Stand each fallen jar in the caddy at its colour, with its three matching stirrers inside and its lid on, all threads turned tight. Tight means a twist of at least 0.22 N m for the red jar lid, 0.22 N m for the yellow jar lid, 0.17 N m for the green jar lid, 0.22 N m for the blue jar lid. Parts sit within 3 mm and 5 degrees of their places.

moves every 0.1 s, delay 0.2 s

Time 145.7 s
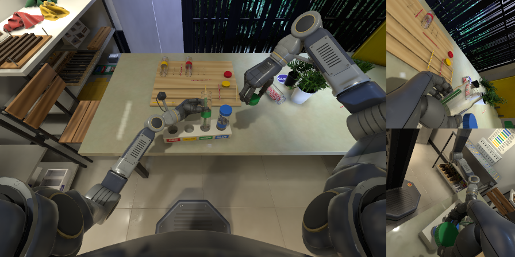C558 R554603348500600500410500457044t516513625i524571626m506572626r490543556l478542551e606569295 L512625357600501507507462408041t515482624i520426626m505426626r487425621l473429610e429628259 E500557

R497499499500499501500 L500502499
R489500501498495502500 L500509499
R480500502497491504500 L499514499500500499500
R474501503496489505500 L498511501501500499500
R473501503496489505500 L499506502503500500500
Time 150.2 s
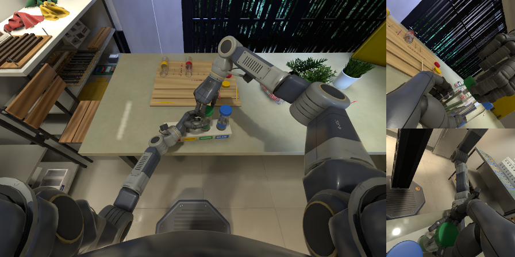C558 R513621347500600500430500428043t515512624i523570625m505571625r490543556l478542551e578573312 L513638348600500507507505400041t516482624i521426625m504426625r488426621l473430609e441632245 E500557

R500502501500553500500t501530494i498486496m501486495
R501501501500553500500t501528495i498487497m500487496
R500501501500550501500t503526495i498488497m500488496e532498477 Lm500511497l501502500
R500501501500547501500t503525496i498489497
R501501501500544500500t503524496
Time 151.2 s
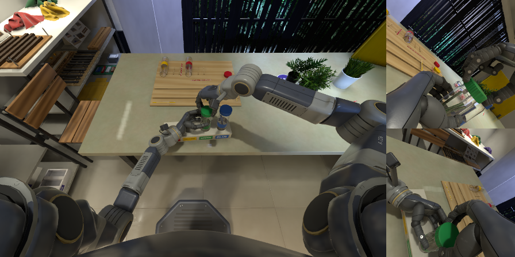C557 R512622349499600500437500578044t514512624i524570625m506572625r490543556l478542551e602572298 L513637348600501506506505400041t515482624i521426625m504426625r488426622l473430609e441632246 E500557

R502502500499548499500e470504522
R502502500499552499500t503522497
R502502499499554499500e453506526
R501501498499554499500 Lt498461486l499501500
R501502497499554499500e451496521
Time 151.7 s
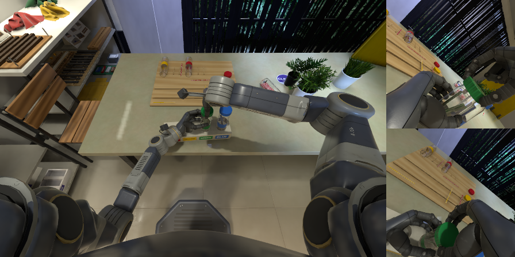C558 R513622349499600500523500597044t516512625i523571625m506572625r490543556l478542551e585575309 L513637348600501506506505400041t516482624i521426625m504426625r488426622l473430609e441632245 E500557

R501502496499545499500e461483517
R501501497499525499500t501521497e479486509
hold
hold
hold
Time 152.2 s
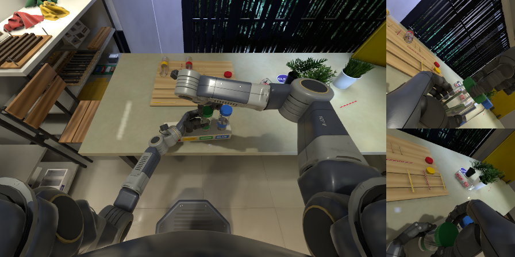C558 R514622349499600501575500566044t516512625i523571625m506572625r490543556l478542551e570571315 L513637348600500506506505400041t515482624i521426625m504426625r488426622l473430609e441632245 E500557

R498501496499499500500t500513499i499493499m500494499
R497501494499498500500t500502500i500499500m500499500e500495501
R497501495499495500500t500498500i500501500m500501500e503491501
R499501496499490500500t500496500i500501500m500501500e507488500
R500502498499474500500t499495500i499502500m500502500e523488495
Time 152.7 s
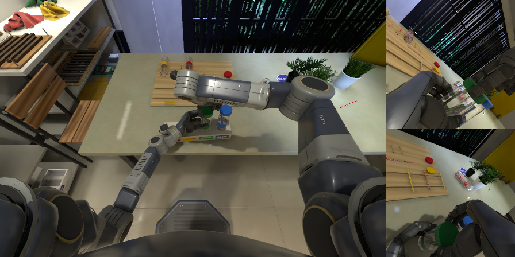C557 R514621348500600501573500568047t517512625i524574626m506575626r490543556l478542551e570569316 L513637348600500506506505400041t515482624i521426625m504426625r488426622l473430609e441632245 E500557

R500502498499457500500t500494500i499506500m500507500r500499501l500499501
R500501498499449500500t499497499i499509499m501510499r500499502
R500499499500448501500t499501500i500509499r500498506l500499504
R500499499500448501500i500505499m501503500r500499505l501499504
R501499499500449500500t499503500i501500500r500499503l501499506e538495474
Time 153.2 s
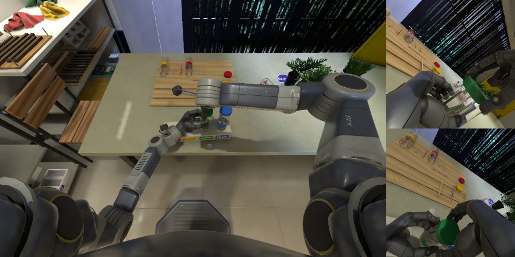C558 R513622348500600499506501600062t516507624i523584625m506584625r490541558l478541552e589565309 L513637348600500506506505400041t515482624i521426625m504426625r488426622l473430609e441632245 E500557

R501499500500455500500r500498503
R501499500500460501500r500498503l500499504e520491484
R500499500500463501500i500499500r500499503l500500502
R500499501500465501500
R500499501500466502500r500501501
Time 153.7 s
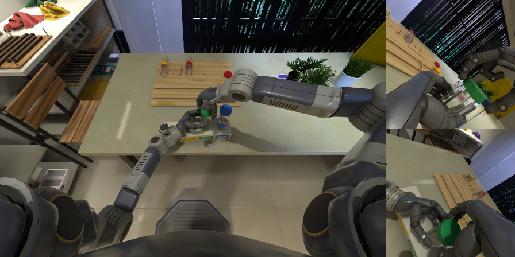C558 R513622347501600499430501571060t515510624i524584625m507584625r490539564l478539559e603561299 L513637348600501506506505400041t515482624i521426625m504426625r488426622l473430609e441632245 E500557

R500499500500465501500r500501501
R500499500501462500500e488533505
R500500500501459500500r500501501e479536510
R500501499500455500500
R500500499500451500500e465502525
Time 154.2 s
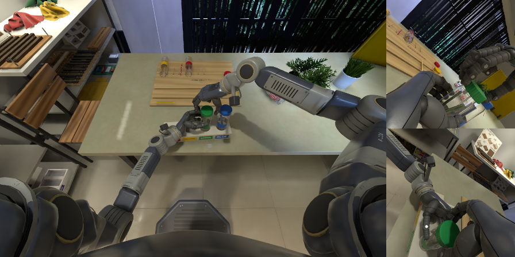C558 R513622348500600500400500509059t515510624i524584625m507584625r490540565l479539559e599574300 L513637348600501506506504400041t515482624i521426625m504426625r488426622l473430609e441632245 E500557

R499499499500449500500 Lt497461486l501501500
R499499500500449500500e454484528
R499499499500463500500
R500498500501484500500
hold
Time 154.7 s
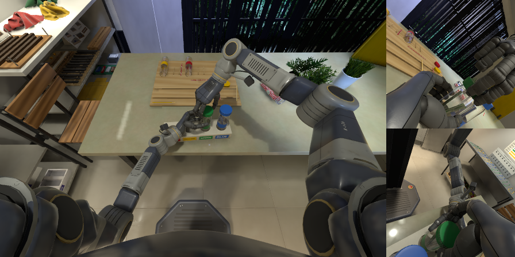C558 R513622347499600499429499430059t515510624i524584625m507584625r490541566l479539559e579571312 L513637348600500506506504400041t515482624i521426625m504426625r488426622l473430609e441632245 E500557

R501500499
Rt500502500i500498500m500498500
R500500500500501499500t500505500i500495500m500495500
R500500500500502499500i500495500
R500500499500503500500t500505500i500495500m500495500
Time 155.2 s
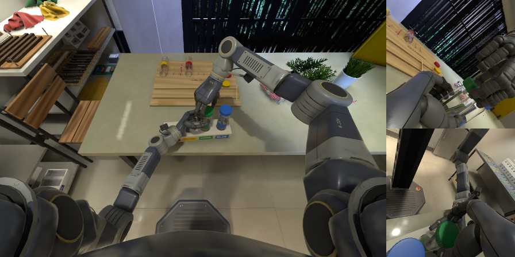C558 R513622348500600499431499428056t515511624i524582625m507582625r490541566l479539559e578571312 L513637348600500506506504400041t515482624i521426625m504426625r488426622l473430609e441632245 E500557

R500500499500504500500t500499500i500495500m500495500
R500499499500506500500t500499500i500495500m500495500
R500499499500509500500i500495500m500495500
R500500499501522500500i500495500m499500500e521502490
R500500499501539500500t501502500i499500500m500499499
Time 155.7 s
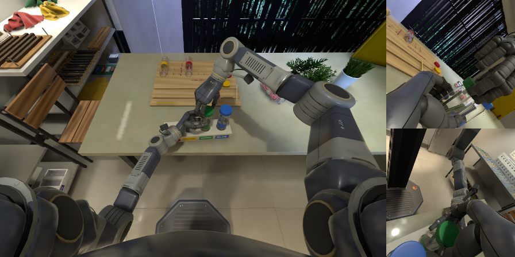C558 R513622348500600499424499436049t514512624i524575625m507576626r490541566l479539559e581572311 L513637348600500506506504400041t515482624i521426625m504426625r488426622l473430609e441632245 E500557

R501500499500548500500t501510499i499498499m500496498r500500499l500500499e540504475
R501500499500551500500t502517498i499494499m500491498r500500497l500500497
R500500499500548500500t502520497i499491498m500490497l501500497e530493479
R500500499500543501500t501518498i499490499m500489498r500500497
R500500499500540500500t501518497i499489498m500488497r500500497l501501498 Lm501511497r500506498l499501500
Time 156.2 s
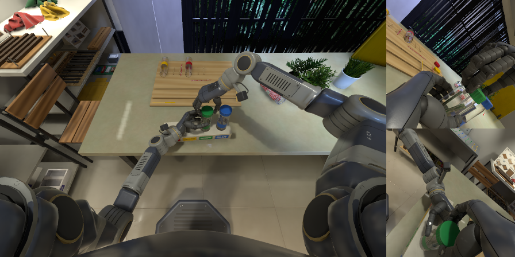C558 R513622348500600499401501514045t515515624i524574625m506576625r490540564l479539557e600572300 L513637348600501506506505400041t515482624i521426626m504426625r488426622l473430609e441632245 E500557

R500500499500538500500l500500498
R500500499500537500500r499500497l500500498e502488500
R500500499500538499500i498490498r499500497l500500498
R500500499500540499500 Lr500505499l500502500
R500500499500541499500r500501497l500501498
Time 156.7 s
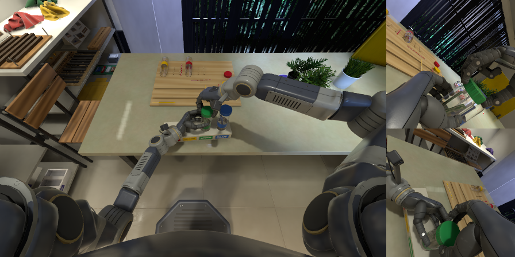C558 R513622348499600499430500571045t514515624i524574625m507576625r490540560l479540554e604566298 L514637348600501506506505400041t515482624i521426625m504426625r488426621l473429609e441632245 E500557

R500500499500545499500e473506521
R500501499500549499500
R499500498500551499500t502518497r500501499l500501499e456506527
R499500498499552498500
R500500498499552498500e449508521
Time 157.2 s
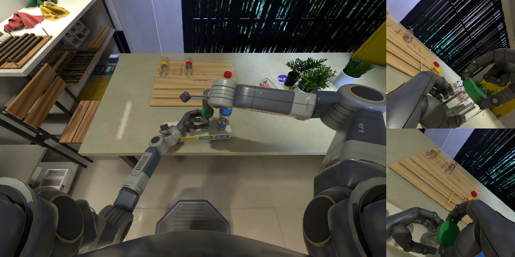C558 R513623348498600500507500600045t514515624i524574625m507576625r490541557l478541552e593568306 L514637348600501506506505400041t515482624i521426625m505426625r487426621l473430609e441632245 E500557

R500500497499550499500r500501499e454495517
R499500497499534499500e469489511 L499502500500499501500
hold
R500500497499503499500
L500502501
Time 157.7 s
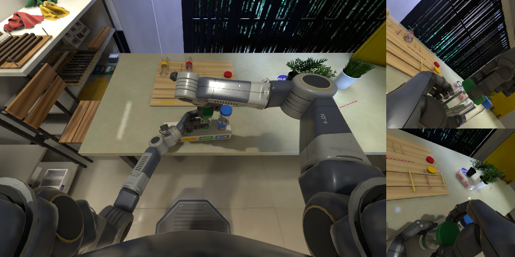C558 R514623348499600501576500566045t515515624i524574625m507576625r490542556l478542551e570568316 L514638348600501506506505400041t515482624i521426625m505426625r487426621l473430609e441632245 E500557

Rt501516498i499491499m499491498
R499500497499498500500t500506499i499496499m500496499e499495501
R499500497499497500500t500499500i500501500m500501500e501491501
R500500497499496500500t499498500i500502500m500502500e501490501 Lt499461487i500518496
R500500497499493500500t499496500i500502500m500502500e504489500
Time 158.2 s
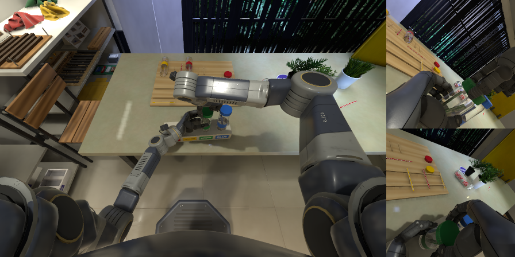C558 R514623348500600500575500566047t516515624i524576625m506577625r490542556l478542551e569566316 L513637348600501506506505400041t515482624i521426625m505426625r487426621l473430609e441632245 E500557

R500500498499480500500t499495500i500503500m500503500
R500500498499464500500i499506500m500506500r500500503l501498502e532489491
R501500498500455500500i499506500r500499504l501497503
R501499498500453500500m500503500r500498507l500498505
R500499499500453501500i500501500l500499504 L500501499
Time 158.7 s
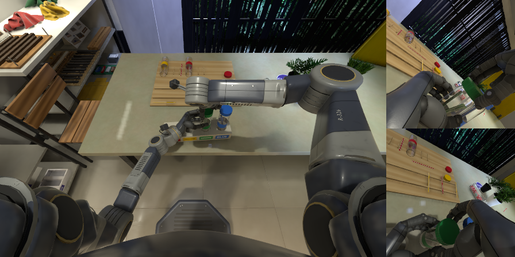C558 R513623347500600499535501594059t515510624i524583625m506584625r490542558l479540553e581560313 L513637348600501507507505400041t516482624i521426626m505426625r487426621l473430609e441632245 E500557

R500499500500454501500i500499500r500500504
R500500499500456500500r500500502l501500502e533493478
R500499499501458500500r500500502
R500499500500461501500l500500502
R501499501500465501500r500500502l500500502
